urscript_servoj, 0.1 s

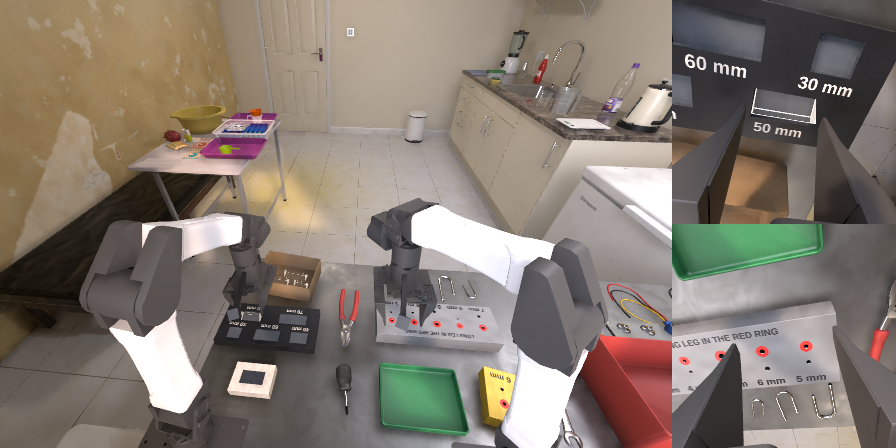R joints 37 16 88 82 91 37, 273 -109 120, -6 -7 -100, -1 100 -7, 75. L joints 7 9 112 60 91 7, 313 267 50, -1 1 -100, 0 100 1, 59. Camera -74 8 658, 78 7 -62, 9 -100 0
servoj([0.6526, 0.2707, 1.5341, 1.4302, 1.5925, 0.6484]) # right
rq_move(0) # right
servoj([0.1169, 0.1552, 1.9473, 1.0547, 1.5835, 0.1178]) # left
rq_move(54) # left

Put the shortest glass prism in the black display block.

servoj([0.1169, 0.1705, 1.8293, 1.1557, 1.5800, 0.1100]) # left
